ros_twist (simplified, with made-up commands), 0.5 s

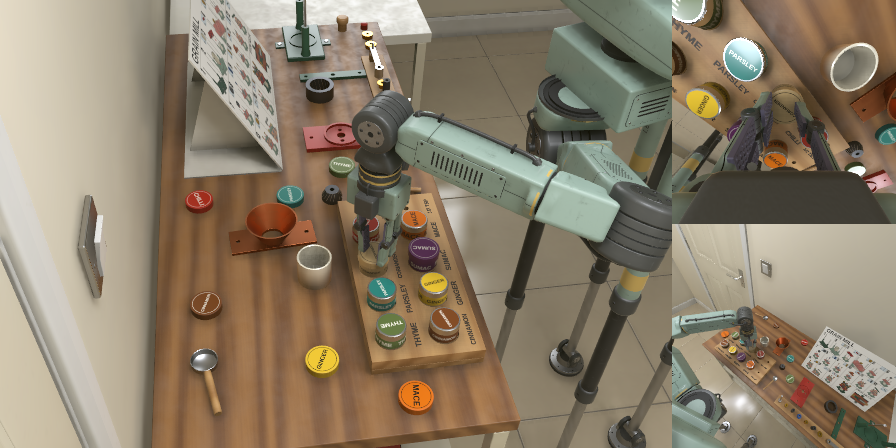R 598 31 938, 0 1 -100, 58 -82 0, 30. Base. Camera 999 794 1817, -29 -66 -70, -92 39 1

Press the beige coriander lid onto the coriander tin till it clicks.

twist: {linear: {x: 0.000, y: 0.001, z: 0.023}, angular: {x: 0.01, y: 0.00, z: 0.00}}
gripper: {position: 0.033}
cmd_vel: {linear: {x: 0.000, y: 0.000}, angular: {z: 0.000}}
